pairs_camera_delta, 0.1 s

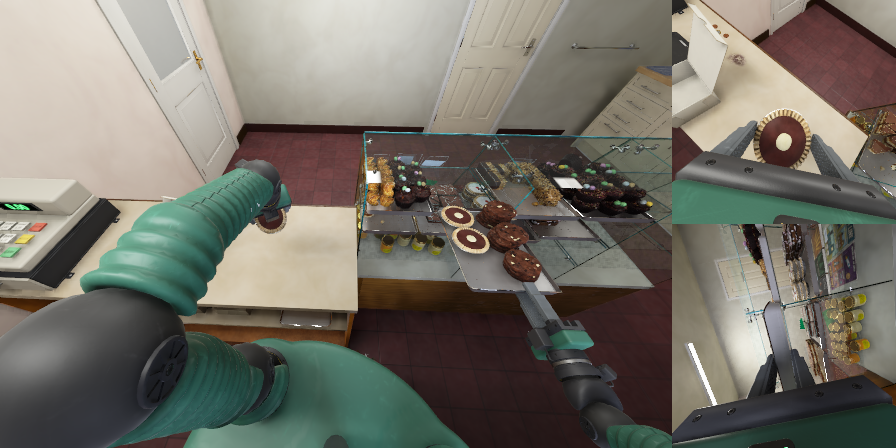R 486 171 573, 4 -70 71, 0 71 70, 25. L -195 -30 656, -22 19 96, 89 -36 28, 90. Base. Head 25 52. Camera 1712, 0 -62 -79

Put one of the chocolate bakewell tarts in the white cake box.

R: position x=-1 y=-1 z=-3 rotation rx=+1.2 ry=+0.3 rz=-0.3 grip=-25 | L: position x=-57 y=+0 z=-2 rotation rx=+0.0 ry=-4.8 rz=-5.7 grip=-1 | head pan=-0.2 tilt=-0.2
